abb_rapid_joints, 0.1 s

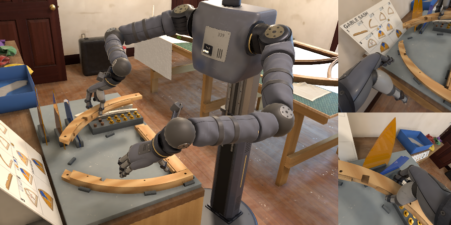R joints 63 49 -82 115 36 -106 134, 509 -269 151, 16 6 -98, 35 -94 0, 36, tips 18 19 126, 21 71 127, 4 70 127, -10 40 66, -22 39 59. L joints 59 35 -47 65 92 -78 -25, 612 197 194, -30 -22 -93, -66 75 4, 96, tips 15 12 123, 21 -106 124, 4 -106 125, -13 -107 122, -28 -104 102. Torso joints 829. Base. Camera 1055 768 761, -60 -65 -47, -75 66 3
T_ROB_R: MoveAbsJ [63.2,48.8,-81.5,114.6,35.8,-105.9,134.1], vmax, fine, tool0;
T_ROB_R: g_MoveTo 36.0;
T_ROB_R: Set_thumb [18.3,19.2,126.2];
T_ROB_R: Set_index [20.6,70.7,126.5];
T_ROB_R: Set_middle [4.1,69.6,126.7];
T_ROB_R: Set_ring [-10.2,40.0,66.1];
T_ROB_R: Set_little [-21.7,38.7,59.4];
T_ROB_L: MoveAbsJ [58.5,35.5,-46.8,65.4,91.6,-77.7,-24.8], vmax, fine, tool0;
T_ROB_L: g_MoveTo 96.0;
T_ROB_L: Set_thumb [15.1,12.0,123.1];
T_ROB_L: Set_index [21.1,-105.7,124.2];
T_ROB_L: Set_middle [4.0,-106.2,125.3];
T_ROB_L: Set_ring [-12.5,-106.9,121.5];
T_ROB_L: Set_little [-28.1,-104.4,102.2];
Set_torso [828.9];
Set_base [0.0,0.0,0.0];

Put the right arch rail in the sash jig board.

T_ROB_R: MoveAbsJ [61.3,39.9,-82.1,106.3,34.6,-107.8,138.6], vmax, fine, tool0;
T_ROB_R: g_MoveTo 21.0;
T_ROB_R: Set_thumb [18.1,43.5,120.9];
T_ROB_R: Set_index [20.5,58.6,124.2];
T_ROB_R: Set_middle [4.7,56.3,122.1];
T_ROB_R: Set_ring [-10.4,39.9,66.8];
T_ROB_R: Set_little [-21.4,38.7,59.3];
T_ROB_L: MoveAbsJ [58.5,35.5,-46.8,65.5,91.6,-77.7,-24.8], vmax, fine, tool0;
